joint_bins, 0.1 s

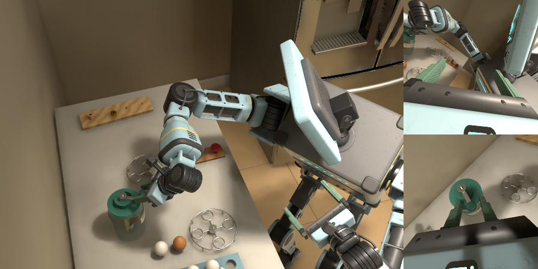R joints 151 45 -110 97 -114 109 113, 588 -403 205, 24 -69 -68, -95 -32 -1, 42. L joints 95 12 -14 105 -60 85 0, 409 44 368, -40 -91 -7, -86 35 36, 110. Torso joints 304. Base. Camera 1109 263 1372, -52 -42 -74, -62 79 -1

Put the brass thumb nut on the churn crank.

130 127 130 127 130 131 127 96 128 128 128 128 128 128 128 255 128 128 128 128
